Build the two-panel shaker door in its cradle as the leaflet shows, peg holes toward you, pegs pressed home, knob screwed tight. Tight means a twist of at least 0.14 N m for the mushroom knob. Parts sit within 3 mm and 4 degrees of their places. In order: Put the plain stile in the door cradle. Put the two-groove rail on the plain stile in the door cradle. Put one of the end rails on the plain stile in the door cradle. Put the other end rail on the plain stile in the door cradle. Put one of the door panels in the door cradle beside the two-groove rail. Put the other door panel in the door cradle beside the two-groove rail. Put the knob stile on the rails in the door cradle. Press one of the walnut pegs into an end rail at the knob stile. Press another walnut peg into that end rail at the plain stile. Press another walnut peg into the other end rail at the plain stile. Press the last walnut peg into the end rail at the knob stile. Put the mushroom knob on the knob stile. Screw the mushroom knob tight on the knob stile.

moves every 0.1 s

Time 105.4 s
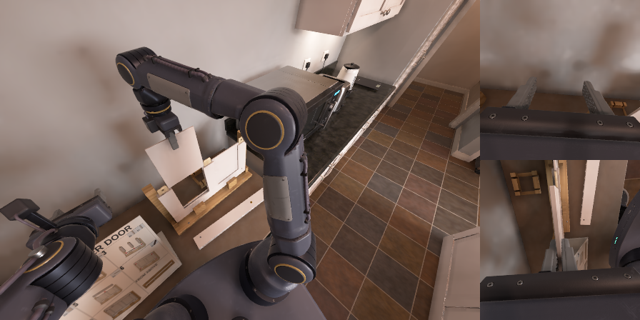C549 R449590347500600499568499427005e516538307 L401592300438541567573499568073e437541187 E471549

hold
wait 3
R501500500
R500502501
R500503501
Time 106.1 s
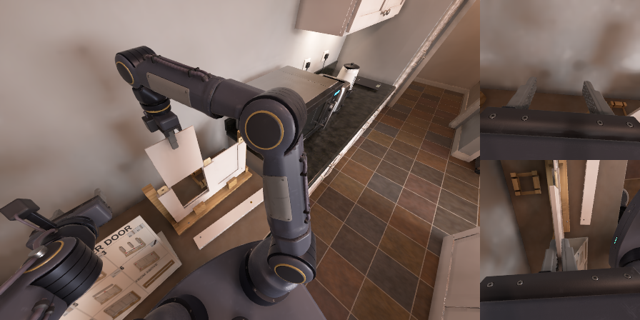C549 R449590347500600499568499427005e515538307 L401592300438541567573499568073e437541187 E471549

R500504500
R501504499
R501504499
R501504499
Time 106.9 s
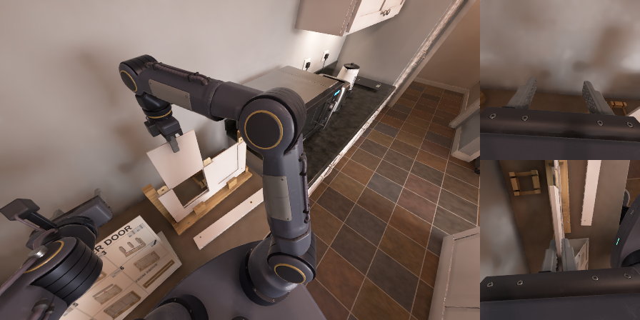C549 R448594347500600499568499427005e516538307 L401592300438541567573499568073e437541187 E471549

hold
hold
hold
R502509499
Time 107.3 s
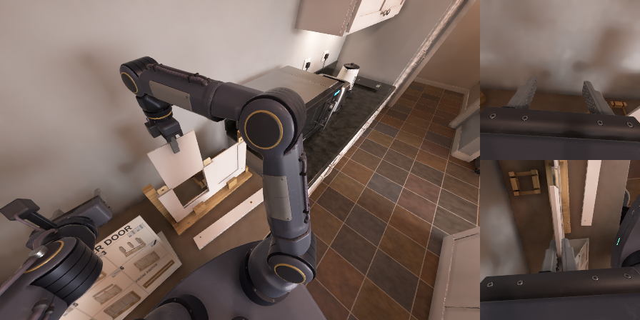C549 R448595347500600499568499427005e516538308 L401592300438541567573499568073e437541187 E471549

R502520499
R502531499
R501538499
R501542499
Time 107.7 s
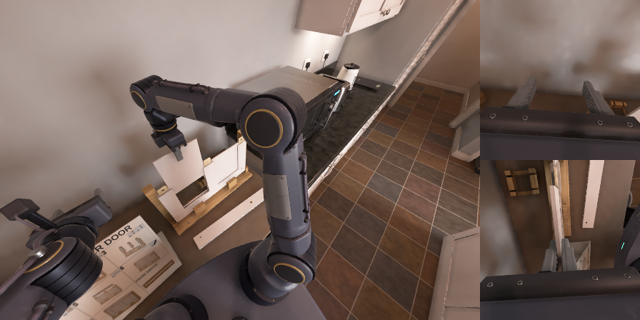C549 R448605347500600499568499427005e516539309 L401592300438541567573499568073e437541187 E471549

R501543499
R501542499
R502542499
R501538499
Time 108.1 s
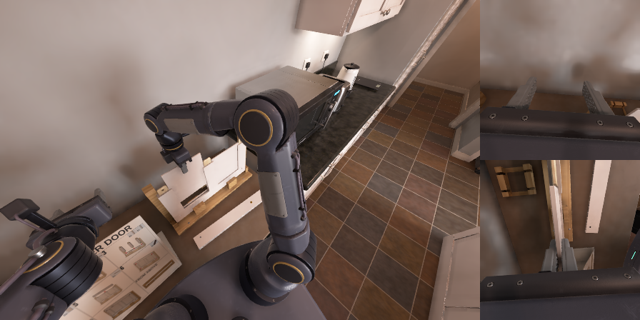C549 R448623347500600499568499427005e513541311 L401592300438541567573499568073e437541187 E471549

R501533499
R501527499
R501520499
R501514499
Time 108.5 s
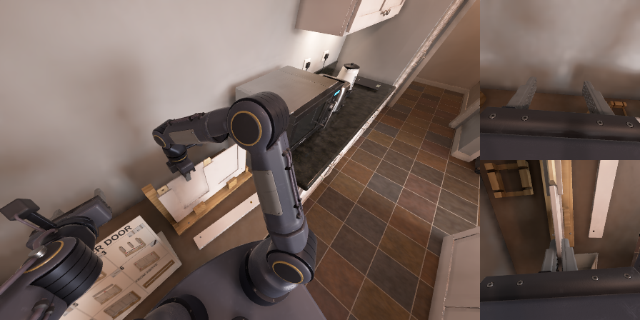C549 R448636347500600499568500427005e510543314 L401592300438541567573499568073e437541187 E471549

R501509499
R502506499
R502505499
hold
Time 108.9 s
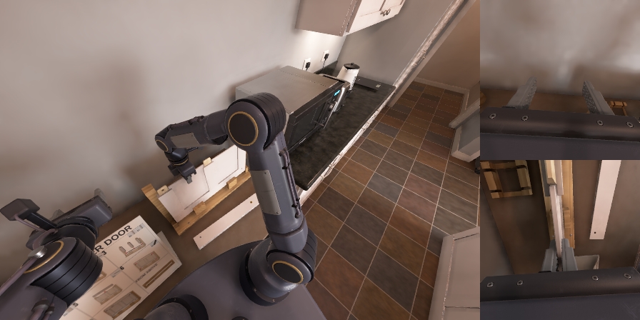C549 R449640347500600500568500427005e509544315 L401592300438541567573499568073e437541187 E471549

hold
R501499499
hold
R501499499500500500523
hold
R501499499499500500500
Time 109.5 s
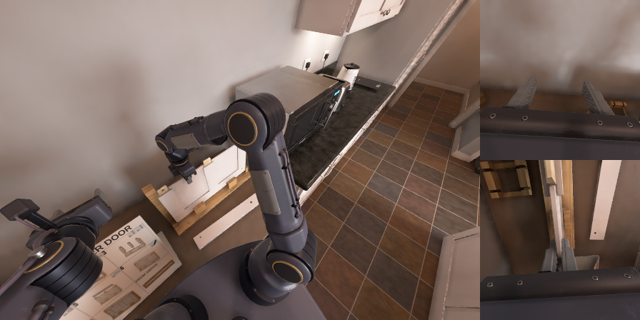C549 R449641347500600500568500427011e509544315 L401592300438541567573499568073e437541187 E471549

hold
R502499500
hold
R501498499
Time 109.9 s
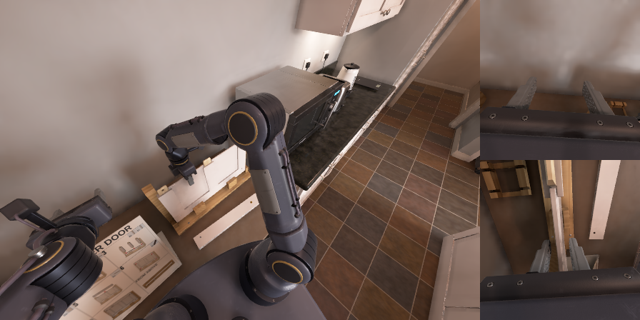C549 R449641347500600499568499427028e509544315 L401592300438541567573499568073e437541187 E471549

hold
R500497499 L503501500500500500506
R501489499 L511510504500499498500
R501480499e504494492 L522522509500498495500
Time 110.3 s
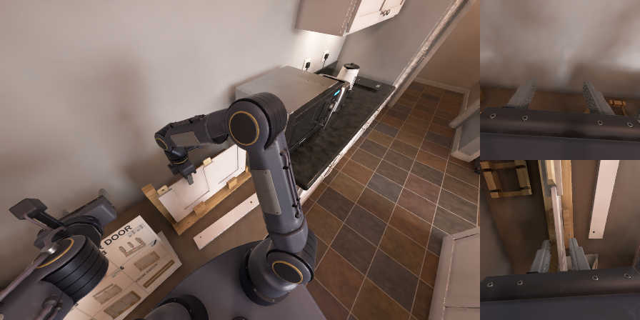C549 R449638347500600499568499427028e510544315 L404595301438542566572498569079e436540189 E471549

R501470500 L532534514501495488500
R502464500 L539542517501492481500
R511460502 L541544518501490477500
R523458505 L542544517500489477500
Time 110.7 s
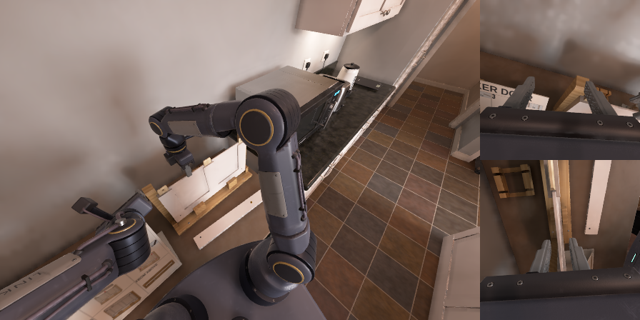C549 R451623347500600499568499427028e514540311 L419612308444557560561480577079e422535212 E471549

R538458509 L542544517500487477500
R549461511 L543545516499486477500
R554466513 L542544516499486478500
R555469513 L542542515498485479500
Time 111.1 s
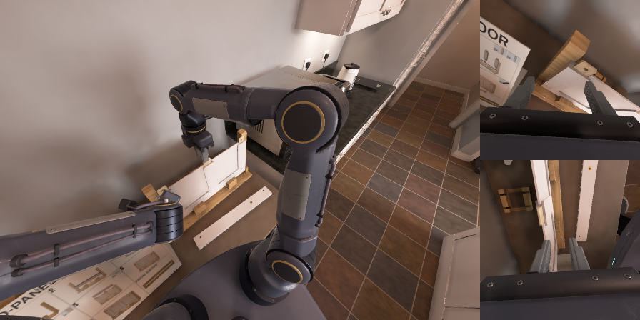C549 R468610351500600499568499427028e530536306 L434628313452572550539467586079e413539246 E471549

R556470514 L542542515497484479500
R557472515 L541542514497484480500
R558472517 L543543514496483480500
R556473516 L543542514496482481500
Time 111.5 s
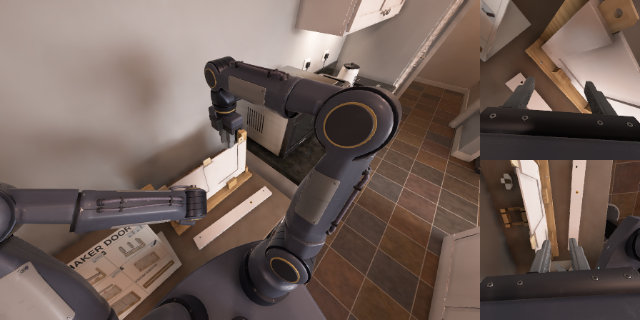C549 R494597358500600499568499427028e544534301 L453648320467588534503465594079e415548271 E471549

R551475515 L543541513495481482500
R545477514 L542542512494481482500
R534482511 L542542512493481483500e511538541
R523487507 L541542511493481484500e511541538
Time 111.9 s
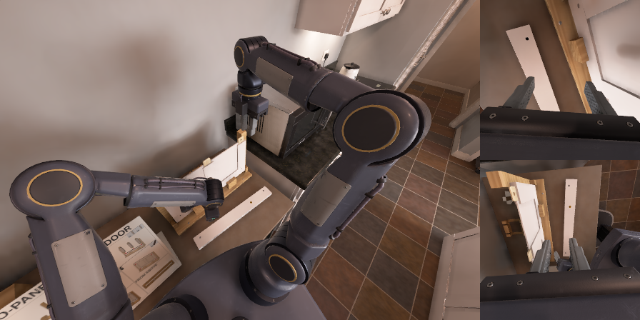C549 R511588364500600499568499427028e551534298 L471666326482597517470477593079e421562290 E471549

R512493503 L541542511492480485500
L539541510492480486500
L537540509492483489500
L532537508494487491500
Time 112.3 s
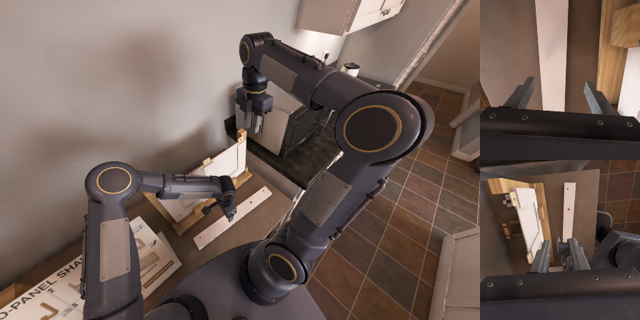C549 R513587364500600499568499427028e552534297 L485681329494600504446494584079e428579302 E471549

L524531506496492494500
L515524504498496497500
L507511501500499499500
L502503500
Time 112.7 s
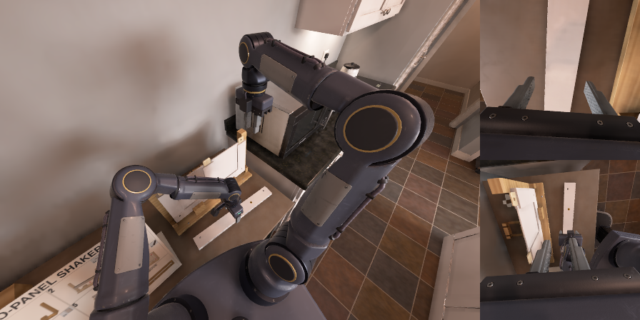C549 R512587364500600499568499427028e551534297 L492691331499600499439500579079e433588307 E471549

hold
hold
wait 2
R499499498 L499499498e497502500
R498499498 Le496503500
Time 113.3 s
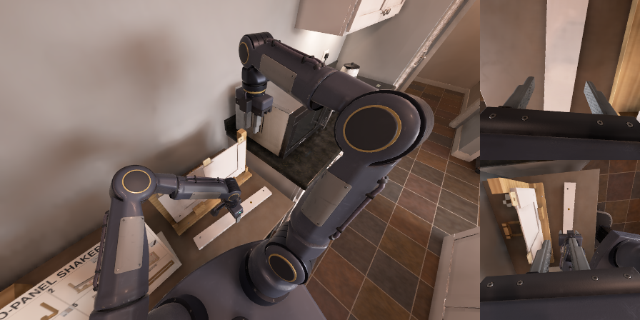C549 R512587364500600499568499427028e551534297 L492691332500600500439500579079e432588307 E471549

hold
hold
hold
L500507499
L499515499
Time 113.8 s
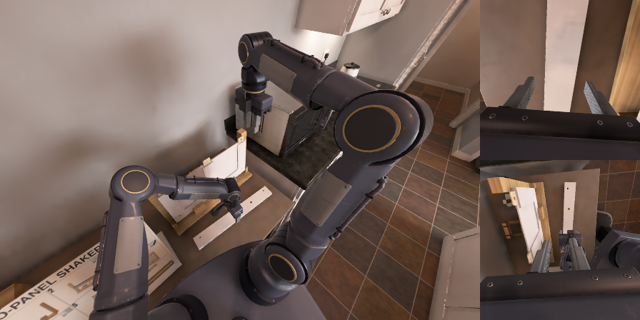C549 R512587364500600499568499427028e551534297 L492692332500600500439500579079e432589307 E471549

L499521499
L499521499
L500518499
L500513498
